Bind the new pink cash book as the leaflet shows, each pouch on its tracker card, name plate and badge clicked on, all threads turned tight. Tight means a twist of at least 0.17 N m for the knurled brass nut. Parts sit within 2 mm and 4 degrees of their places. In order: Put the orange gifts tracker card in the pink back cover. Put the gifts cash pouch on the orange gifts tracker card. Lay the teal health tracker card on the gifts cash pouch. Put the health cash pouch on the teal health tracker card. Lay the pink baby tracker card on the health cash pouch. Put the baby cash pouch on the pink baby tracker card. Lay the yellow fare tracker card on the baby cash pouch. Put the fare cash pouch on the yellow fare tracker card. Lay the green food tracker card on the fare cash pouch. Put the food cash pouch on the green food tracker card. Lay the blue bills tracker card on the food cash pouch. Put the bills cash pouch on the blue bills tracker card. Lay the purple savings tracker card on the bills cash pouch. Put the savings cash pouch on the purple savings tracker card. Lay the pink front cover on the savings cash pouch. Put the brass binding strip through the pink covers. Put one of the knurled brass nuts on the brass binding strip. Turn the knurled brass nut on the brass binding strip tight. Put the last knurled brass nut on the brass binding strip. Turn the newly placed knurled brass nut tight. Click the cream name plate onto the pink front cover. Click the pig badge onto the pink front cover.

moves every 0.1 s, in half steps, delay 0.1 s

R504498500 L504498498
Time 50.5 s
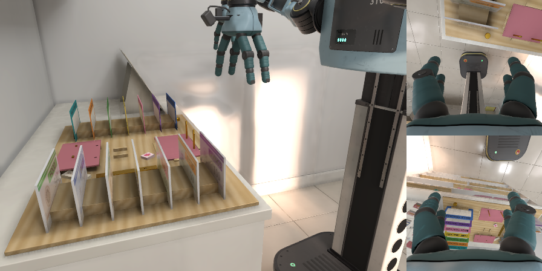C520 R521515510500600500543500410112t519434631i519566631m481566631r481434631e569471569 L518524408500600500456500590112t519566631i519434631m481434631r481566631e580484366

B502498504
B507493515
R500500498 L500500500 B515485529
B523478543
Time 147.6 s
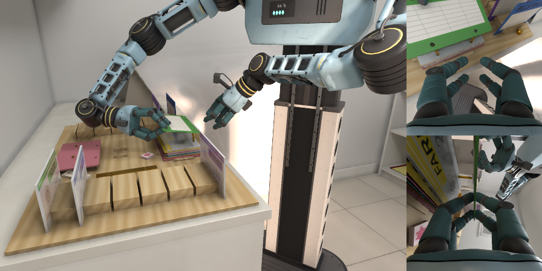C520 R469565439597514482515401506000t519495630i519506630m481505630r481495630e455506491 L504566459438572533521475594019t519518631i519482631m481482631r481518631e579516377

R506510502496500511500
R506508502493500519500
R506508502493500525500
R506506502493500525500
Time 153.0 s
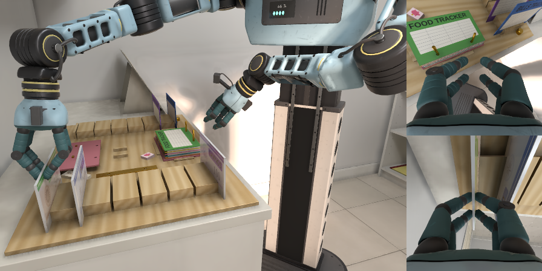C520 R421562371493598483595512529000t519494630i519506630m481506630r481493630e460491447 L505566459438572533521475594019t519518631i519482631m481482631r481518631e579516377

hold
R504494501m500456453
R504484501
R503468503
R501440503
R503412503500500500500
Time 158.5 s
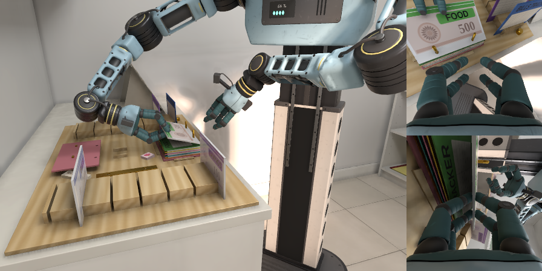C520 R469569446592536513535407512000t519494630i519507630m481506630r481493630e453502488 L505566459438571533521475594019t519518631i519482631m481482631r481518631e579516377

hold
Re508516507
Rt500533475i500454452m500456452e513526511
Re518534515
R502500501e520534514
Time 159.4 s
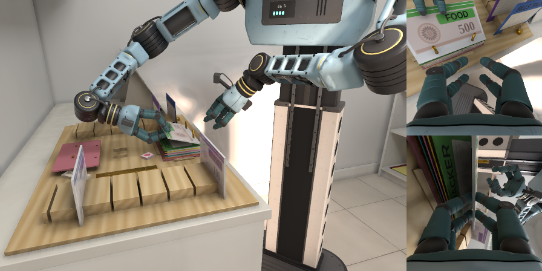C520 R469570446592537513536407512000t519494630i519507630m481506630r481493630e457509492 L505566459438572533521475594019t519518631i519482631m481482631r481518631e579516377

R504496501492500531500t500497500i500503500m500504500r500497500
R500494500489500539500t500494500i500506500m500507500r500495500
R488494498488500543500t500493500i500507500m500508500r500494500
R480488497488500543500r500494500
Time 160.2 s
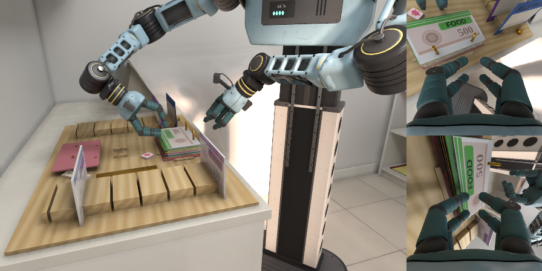C520 R466565448571571506568430521015t519484630i519515631m481515631r481483630e454490510 L504566459438571533521475594019t519518631i519482631m481482631r481518631e579516377

R534398586485502528500
R535406595482502530500
R529424603481504533500
R520446610480504535500e610328548
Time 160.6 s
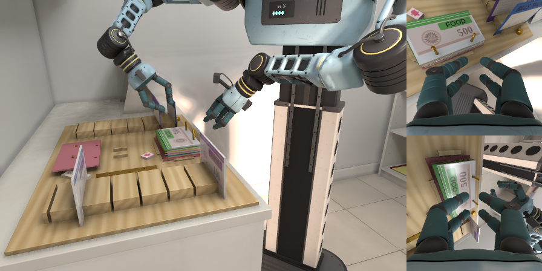C520 R469551460559581499578443525015t519484631i519515631m481515631r481484631e458463520 L504566459438571533521475594019t519518631i519482631m481482631r481518631e579516377

R510468613479504537500
R503484615479504539500
R501494614479504539500
R501500605479504537500
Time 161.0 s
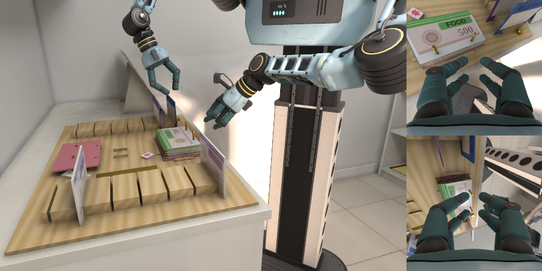C520 R471544478540591487589465529015t519484631i519515631m481515631r481484631e477437527 L505566459438571533521475594019t519518631i519482631m481482631r481518631e579516377

R503504582484504530500
R506506556486502520500e540462485
R505508543490502515500e480440428
R502510539491502514500e437432384
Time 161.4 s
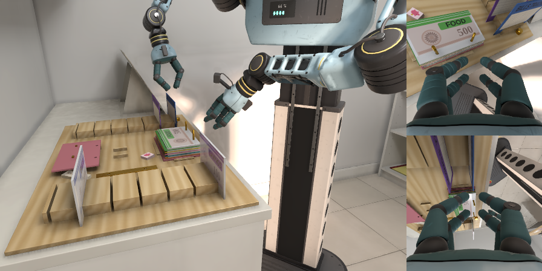C520 R471545492522594476594485530015t519484631i519515631m481515631r481484631e493430532 L505566460438571533521475594019t519518631i519482631m481482631r481518631e579516377

R494520545495502518500e430456396
R491534546499502519500e449496453
R496548539498502516500e465530508
R503560525498500510500e468550535
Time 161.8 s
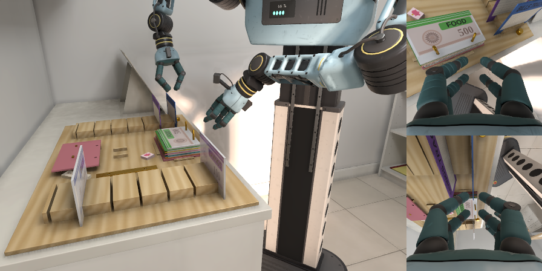C520 R470549500513595472596496529015t519484631i519515631m481515631r481484631e483424518 L504566459438571533521475594019t519518631i519482631m481482631r481518631e579516377

R505562510
R504554501
R501538496
hold
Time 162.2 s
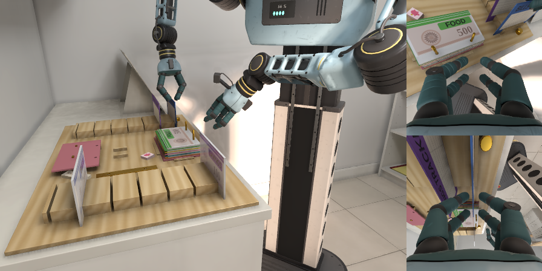C520 R470558502510595471596499529015t519484631i519515631m481515631r481484631e479431523 L505566460438572533521475594019t519518631i519482631m481482631r481518631e579516377

hold
hold
hold
hold
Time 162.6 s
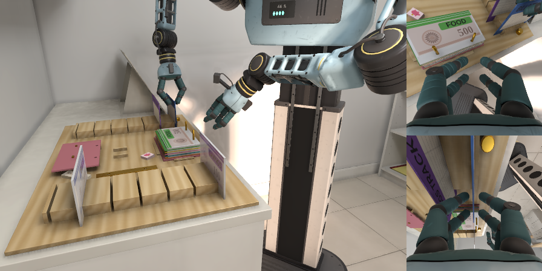C520 R470561502510595471596499529015t519484631i519515631m481515631r481484631e477433524 L505566459438571533521475594019t519518631i519482631m481482631r481518631e579516377

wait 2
Rt500506500i500496501m500494500r500506500
Ri500496501
Rt500506500i500495500m500494500r500506500
Rt500506500i500494500m500494500r500506500
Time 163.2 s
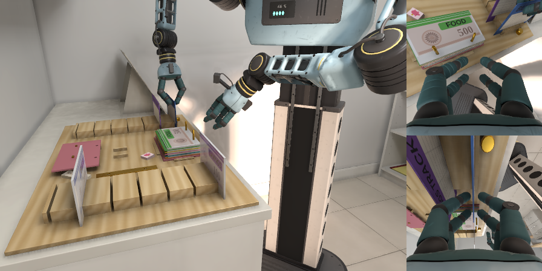C520 R470561502510595471596499529008t519489631i519513632m481511632r481489631e477433524 L505566459438571533521475594019t519518631i519482631m481482631r481518631e579516377

Rt500506500i500494500m500494500r500506500
Ri500494500r500505500
Rt500506497i500491496m500490495r500509496
Rt500520487i500470479m500469478r500530479
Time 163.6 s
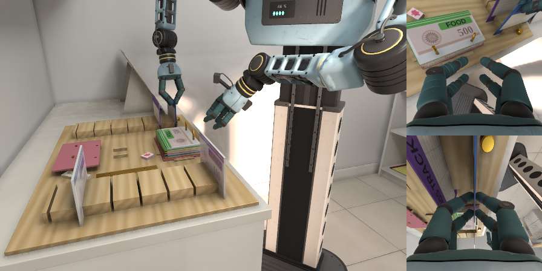C520 R470561502510595471596499529000t519493632i519508632m481508632r481493632e477433524 L505566459438572533521475594019t519518631i519482631m481482631r481518631e579516377

R502494501t500531475i500457459m500456457r500543458
R502482501t500534471i500455451m500454449r500546450
R502460501501500498500m500454451
R502432501500500496500t500533473i500456452r500545451
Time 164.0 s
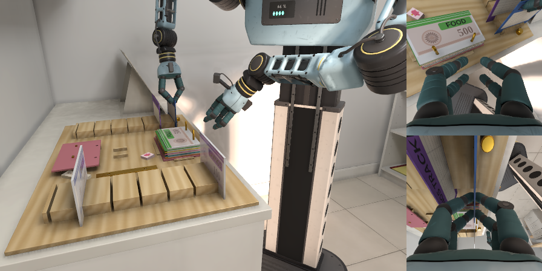C520 R470558502510595471596499529000t519495630i519506630m481505631r481495631e478431522 L504566459438572533521475594019t519518631i519482631m481482631r481518631e579516377

R500418500501500492500
R495424496502500484500m500455450
R494438487502498473500e536480505
R486448492508500467500e545508551
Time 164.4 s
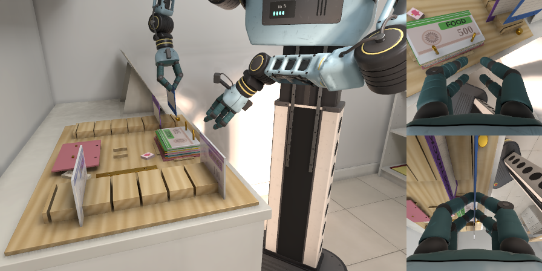C520 R469546501518594472595491529000t519495630i519506630m481505631r481495631e484421515 L505566459438571533521475594019t519518631i519482631m481482631r481518631e579516377

R480450501514500463500e526516549
R480452503519500460500e489514511
R483456487517500455500
R488470465515500454500
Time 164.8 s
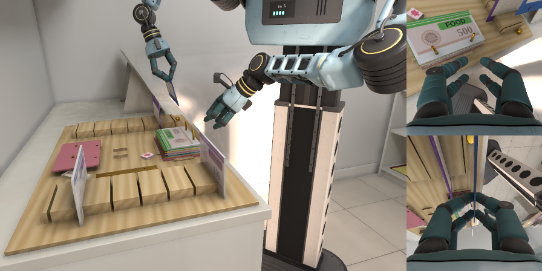C520 R467539501536591478591471528000t519495630i519506630m481505631r481495631e487423521 L505566460438572533521475594019t519518631i519482631m481482631r481518631e579516377

R492488443513500454500
R497510424513500454500
R503526407513500454500t500532474
R507536398513502454500
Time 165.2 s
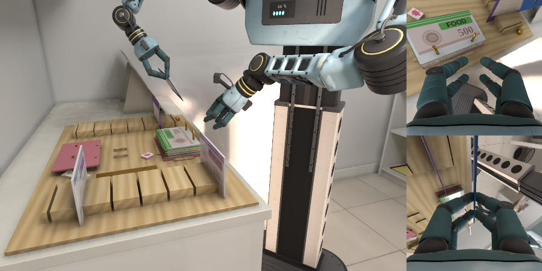C520 R465538489562578487578442524000t519495630i519506630m481505631r481495631e471432514 L505566459438571533521475594019t519518631i519482631m481482631r481518631e579516377

R507542391513502454500
R508544390513502454500
R509544388511500453500
R509542392511502455500
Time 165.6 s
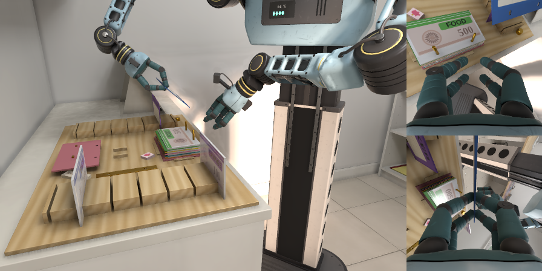C520 R466543473579561493561423519000t519495630i519506630m481505631r481495631e459447512 L504566459438571533521475594019t519518631i519482631m481482631r481518631e579516377

R506538406511504459500e508770540
R504538416512508464500
R506540410512506464500
R511544397511500459500e526676392
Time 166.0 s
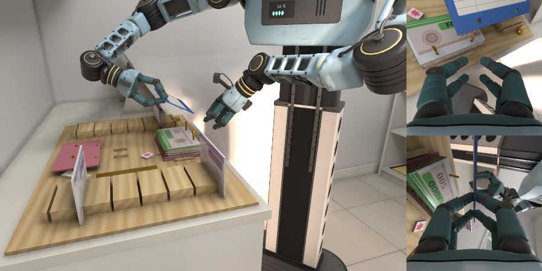C520 R467549458591541494541410512000t519495630i519506630m481505631r481495631e456487517 L504566460438572533521475594019t519518631i519482631m481482631r481518631e579516377

R514548396510498461500e514624368
R513554409509496465500e504574365
R511552438507498477500e498536392
R506546466e497514424
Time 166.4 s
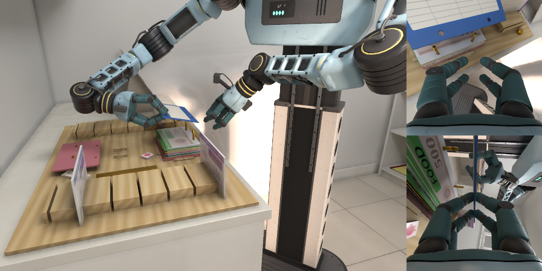C520 R468558442598519497519402506000t519495630i519506630m481505631r481495631e460512498 L504566459438571533521475594019t519518631i519482631m481482631r481518631e579516377

R502530488
hold
hold
hold
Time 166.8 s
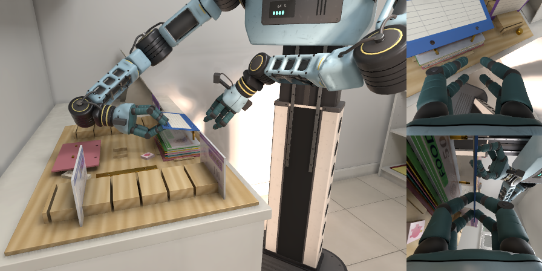C520 R468563440599516497516402505000t519495630i519506630m481505631r481495631e459513488 L505566459438572533521475594019t519518631i519482631m481482631r481518631e579516377

hold
R504498500
Rt499532475r500545450
hold
R502500501
R504504501501500498500
R504508500500502496500e499502485
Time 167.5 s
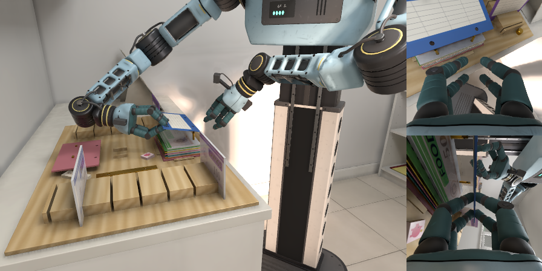C520 R468563440599517497517402505000t518495630i519506630m481505631r481495631e459514488 L505566459438572533521475594019t519518631i519482631m481482631r481518631e579516377

R504510500e498500482
R504512500e498500482
R504512501
R504510501498500506500
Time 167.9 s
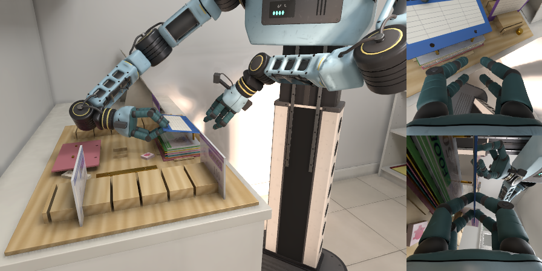C520 R469564439599515496515401505000t518495630i519506630m481505631r481495631e459514486 L504566459438572533521475594019t519518631i519482631m481482631r481518631e579516377

R506508502495500518500
R507506503491500529500
R509504504490500531500
R507502503492500527500
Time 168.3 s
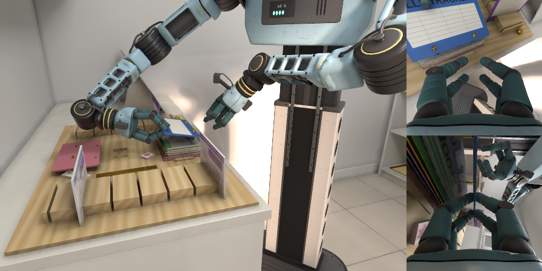C520 R469567439598522496522403508000t518495630i519506630m481505631r481495631e459512489 L504566459438571533521475594019t519518631i519482631m481482631r481518631e579516377

hold
Rt500531476m500455449
hold
hold
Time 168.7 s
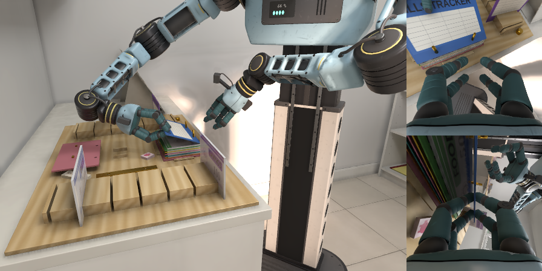C520 R470567440594533495533406511000t518495630i519506630m481505631r481495631e457509494 L505566459438571533521475594019t519518631i519482631m481482631r481518631e579516377

R504498501498500510500t500528480i500459461m500458459r500542459
R504498500495500518500t500513494i500479488m500478487r500522487
R506498500492500531500t500499500i500501500m500501500r500499500
R504498501489500539500t500497500i500503500m500503500r500497500
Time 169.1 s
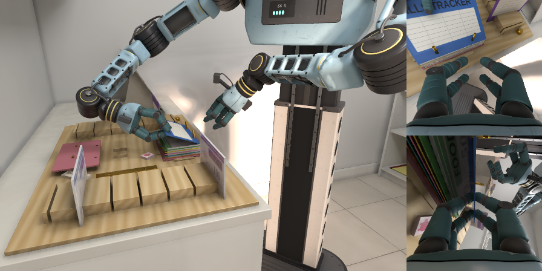C520 R470567440592538495539409512000t519495630i519507631m481506631r481494631e457507496 L504566459438572533521475594019t519518631i519482631m481482631r481518631e579516377

R493498497488500543500t500496500i500504500m500505500r500496500
R478496491489500541500t500492500i500507500m500509500r500492499
R463490479490500537500t500492501i500508500r500492499
R457480467491500535500t500495501i500505500m500505500r500494500
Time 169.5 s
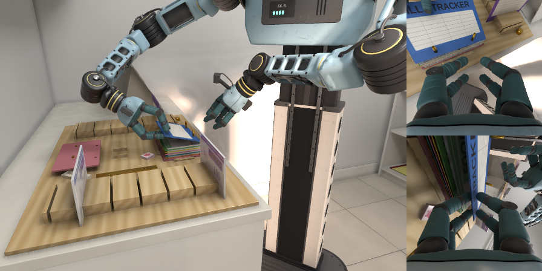C520 R468568439581558492559421518008t519488630i519512631m481512631r481488631e455501503 L505566459438571533521475594019t519518631i519482631m481482631r481518631e579516377

R457462445494498534500i500502500r500498500
R458442424495498536500
R458426407496498539500r500501500
R457418398495498541500
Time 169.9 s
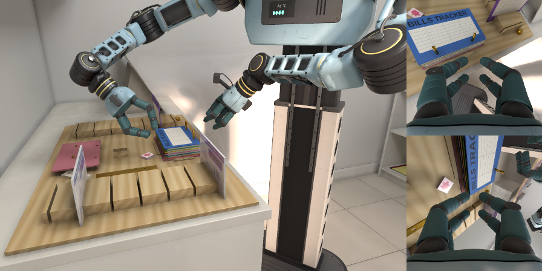C520 R458560427566575490575437521015t519485631i519516631m481515631r481484631e453497499 L504566459438572533521475594019t519518631i519482631m481482631r481518631e579516377

R456420391497496542500
R455426389496496544500
R452440383496496545500
R452454379495498547500
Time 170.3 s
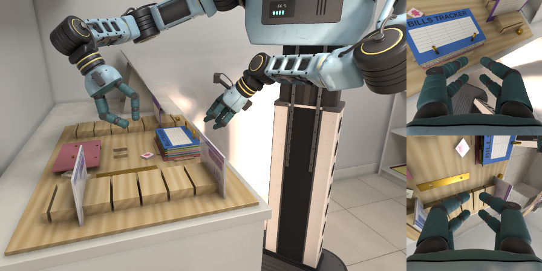C520 R450548409546588490587457525015t519485631i519516631m481515631r481485631e451497486 L504566459438572533521475594019t519518631i519482631m481482631r481518631e579516377

R451474376495498547500t500499500
R451488375494496549500
R452502379495496547500
R455512387496496545500
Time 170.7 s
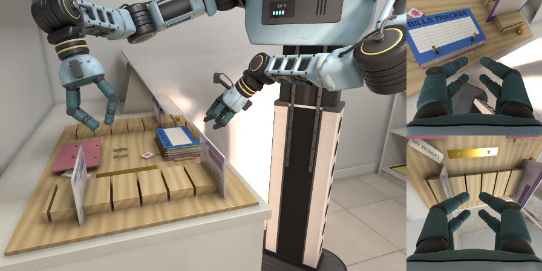C520 R440546388522597488595482527015t519484631i519516631m481515631r481485631e452496467 L504566459438572533521475594019t519518631i519482631m481482631r481518631e579516377

R467530413497498537500
R478546440496498526500
R489562468
R496570488499500508500
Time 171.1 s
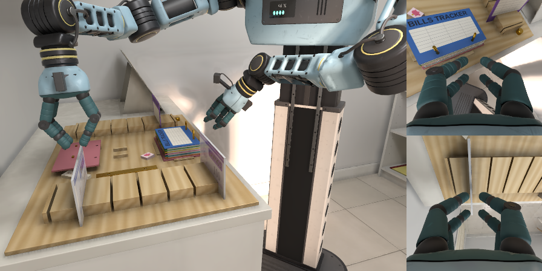C520 R435550376506599487596498529016t519484631i519516631m481515631r481485631e456495457 L505566459438571533521475594019t519518631i519482631m481482631r481518631e579516378

R501564498499500504500
R504552501
R503532503
hold
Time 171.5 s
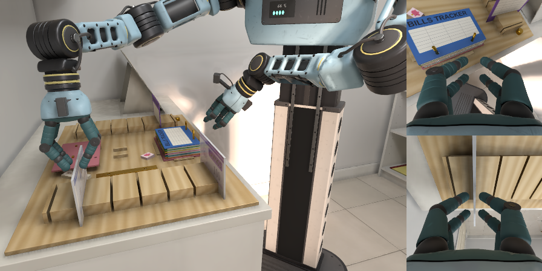C520 R435561375504599487596500529016t519484631i519516631m481515631r481485631e458499454 L504566459438572533521475594019t519518631i519482631m481482631r481518631e579516378

hold
hold
hold
Rt500506500i500495500m500495500r500505500
hold
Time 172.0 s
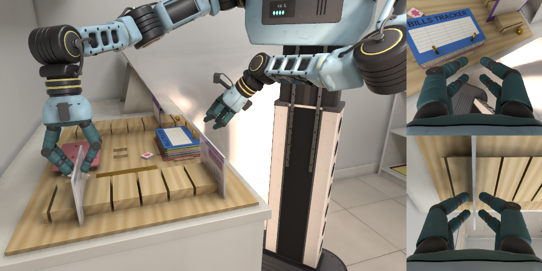C520 R435562375504599487596500529014t519485631i519515631m481515631r481485631e458499454 L505566459438572533521475594019t519518631i519482631m481482631r481518631e579516377

Rt500506500m500495500
Rt500506500i500495500m500495500r500505500
Rt500506500i500495500m500495500r500505500
Ri500495500m500495500
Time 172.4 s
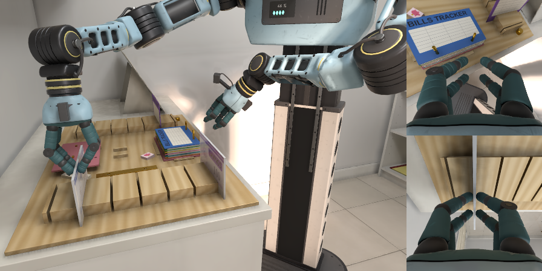C520 R435562375504599487596500529001t519492632i519510631m481509631r481491631e458499454 L505566459438572533521475594019t519518631i519482631m481482631r481518631e579516377

Rt500500499i500500499m500500499
Rt500516491i500478487m500478487r500521488
R503492499t500529480i500461469m500461469r500538470
R504478500t500536471i500453452m500453451r500546452
R504452500m500454452
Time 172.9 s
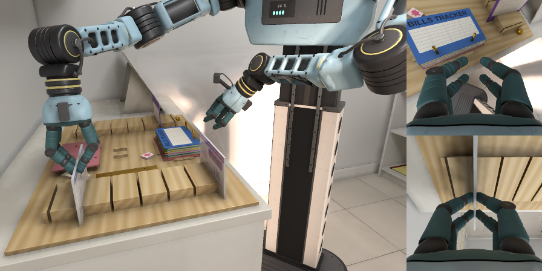C520 R435561375504599487596500529000t519495630i519508630m481507630r481494630e458499454 L504566459438572533521475594019t519518631i519482631m481482631r481518631e579516377

R506420502r500544454
R509402516503500493500
R518402537507500481500
R527426559510500468500
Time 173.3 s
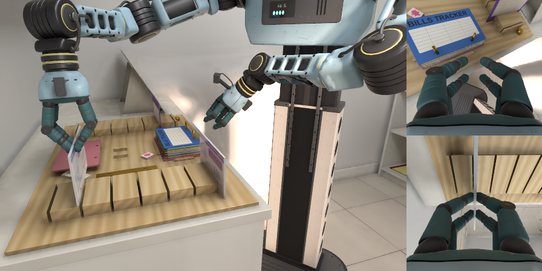C520 R435549376506599487596498529000t519495630i519508630m481507630r481494630e456495456 L505566459438571533521475594019t519518631i519482631m481482631r481518631e579516377

R534460575513500460500
R536492584513500454500
R539510588514500452500
R541518588515500450500
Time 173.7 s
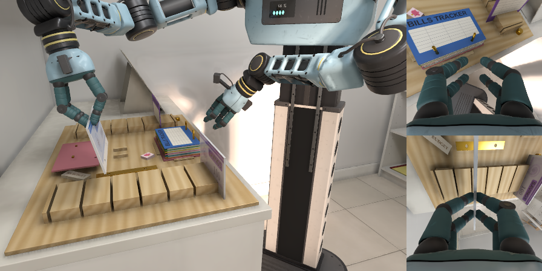C520 R442543390530595494592472527000t519495630i519508630m481507630r481494630e453495465 L504566459438572533521475594019t519518631i519482631m481482631r481518631e579516377

R541522588517498451500
R541522588517498451500
R541524588517498451500
R540524590515500450500
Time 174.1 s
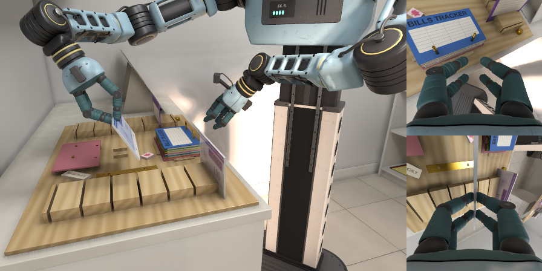C520 R449546404555583502581446524000t519495630i519508630m481507630r481494630e452498472 L505566459438571533521475594019t519518631i519482631m481482631r481518631e579516377

R540524590515500450500
R542524591515500450500
R543524589517500451500e504516536
R543526589517500451500t500533473r500544453e504516534
